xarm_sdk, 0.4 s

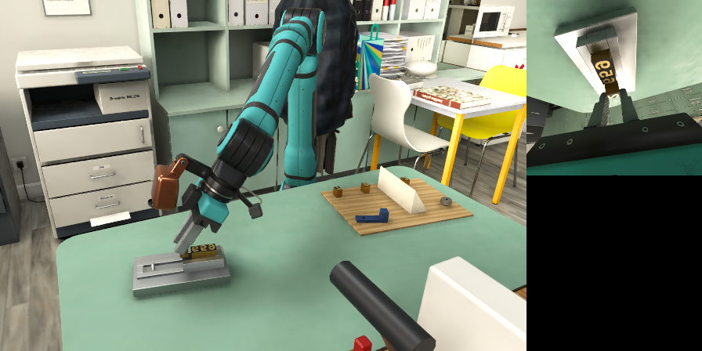R 401 -640 894, -23 -52 -82, 91 -41 0, 21. Camera 1015 -931 1353, -71 56 -43, 62 79 1
arm.set_servo_cartesian([400.7, -640.3, 894.4, -179.9, 34.4, 66.1])
arm.set_gripper_position(162)

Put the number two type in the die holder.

arm.set_servo_cartesian([400.5, -638.1, 893.0, -179.9, 34.4, 66.1])
arm.set_gripper_position(92)
